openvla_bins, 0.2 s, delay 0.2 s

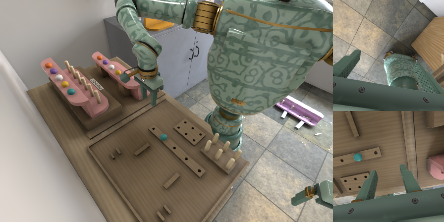R -70 -48 684, -5 67 74, -69 -56 45, 46. L 428 281 484, -5 68 74, -91 -34 25, 110. Base. Camera 638, 5 -68 -74

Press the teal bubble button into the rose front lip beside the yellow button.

144 160 130 128 128 128 107 128 128 128 128 128 128 255 128 128 128
